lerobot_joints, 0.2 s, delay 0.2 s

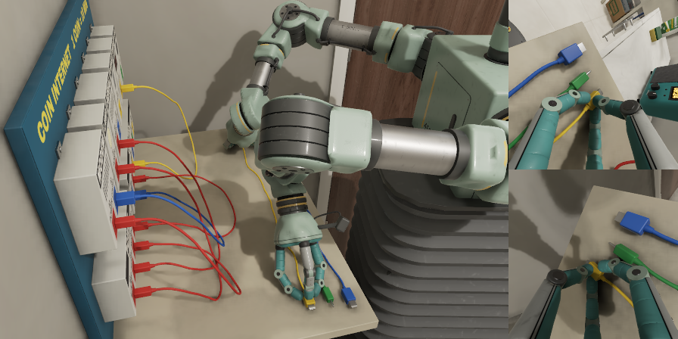R joints 98 30 -128 102 107 -117 13, 514 -340 866, 14 -69 -71, -14 69 -71, 13, tips 0 -9 147, 17 7 145, -15 6 146. L joints 104 7 -135 112 138 -107 50, 359 205 865, -17 69 -70, -17 68 71, 9, tips 0 8 145, 14 -5 145, -14 -5 145. Torso joints 340. Base. Camera 450 703 1504, 1 -81 -58, -100 -2 0
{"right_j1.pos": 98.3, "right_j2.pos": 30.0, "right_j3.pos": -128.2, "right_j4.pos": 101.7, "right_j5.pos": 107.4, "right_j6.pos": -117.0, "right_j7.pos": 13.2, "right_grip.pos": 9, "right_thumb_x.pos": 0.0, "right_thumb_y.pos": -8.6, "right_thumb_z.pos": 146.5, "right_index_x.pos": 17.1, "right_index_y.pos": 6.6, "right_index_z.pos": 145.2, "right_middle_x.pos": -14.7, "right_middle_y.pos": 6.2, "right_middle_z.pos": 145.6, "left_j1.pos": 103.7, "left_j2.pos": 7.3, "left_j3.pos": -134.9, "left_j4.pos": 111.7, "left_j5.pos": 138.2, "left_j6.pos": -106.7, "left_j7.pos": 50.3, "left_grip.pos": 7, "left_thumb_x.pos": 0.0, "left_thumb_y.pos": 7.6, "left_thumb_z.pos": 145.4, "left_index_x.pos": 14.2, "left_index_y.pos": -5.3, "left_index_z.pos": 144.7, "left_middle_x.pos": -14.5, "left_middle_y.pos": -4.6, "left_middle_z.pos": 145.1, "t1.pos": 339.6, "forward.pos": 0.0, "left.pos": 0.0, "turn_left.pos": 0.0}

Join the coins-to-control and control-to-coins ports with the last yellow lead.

{"right_j1.pos": 99.8, "right_j2.pos": 29.9, "right_j3.pos": -128.5, "right_j4.pos": 103.6, "right_j5.pos": 108.0, "right_j6.pos": -117.8, "right_j7.pos": 13.5, "right_grip.pos": 0, "right_thumb_x.pos": 0.0, "right_thumb_y.pos": -1.1, "right_thumb_z.pos": 142.8, "right_index_x.pos": 6.1, "right_index_y.pos": 3.9, "right_index_z.pos": 140.9, "right_middle_x.pos": -2.9, "right_middle_y.pos": 1.5, "right_middle_z.pos": 140.2, "left_j1.pos": 105.2, "left_j2.pos": 7.0, "left_j3.pos": -134.1, "left_j4.pos": 112.5, "left_j5.pos": 139.2, "left_j6.pos": -107.0, "left_j7.pos": 49.8, "left_grip.pos": 0, "left_thumb_x.pos": 0.0, "left_thumb_y.pos": -2.4, "left_thumb_z.pos": 139.9, "left_index_x.pos": -0.8, "left_index_y.pos": 0.2, "left_index_z.pos": 137.2, "left_middle_x.pos": 0.9, "left_middle_y.pos": 0.2, "left_middle_z.pos": 137.3, "t1.pos": 339.4, "forward.pos": 0.2, "left.pos": 0.1, "turn_left.pos": 0.0}
